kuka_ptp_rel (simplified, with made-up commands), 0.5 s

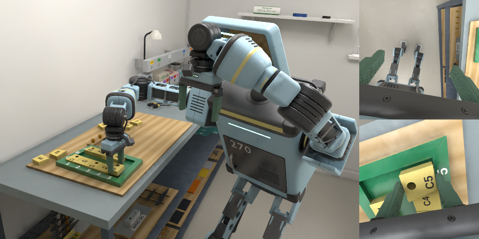R joints -48 111 74 109 -86 85 111, 468 -387 904, -1 0 -100, 95 30 -1, 53. L joints 150 1 -73 69 -65 115 -102, 430 -35 1225, 1 0 -100, 0 -100 0, 110. Torso joints 380. Base. Camera 1066 452 1513, -70 -61 -37, -67 74 6

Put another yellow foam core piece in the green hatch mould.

R: PTP_REL {A1 0.06, A2 0.69, A3 -2.44, A4 -0.42, A5 -0.66, A6 -2.60, A7 0.11}
R: GRIP(61.1)
L: PTP_REL {A1 0.22, A2 -0.07, A3 0.10, A4 -0.18, A5 0.03, A6 0.15, A7 -0.02}
SET_torso({t1 -1.3})
